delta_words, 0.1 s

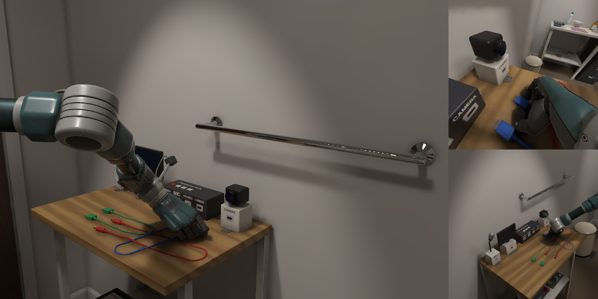R -74 445 918, 31 88 36, 76 0 -65, 17, tips 17 25 106, 17 70 107, 6 44 75, -10 40 66, -22 39 60. Base. Camera 441, 0 22 97, 100 -1 0

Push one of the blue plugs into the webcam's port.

R down 1 tipaway 0 close 2t500502500i500498500m500500500r500500501l500500500 B500500500
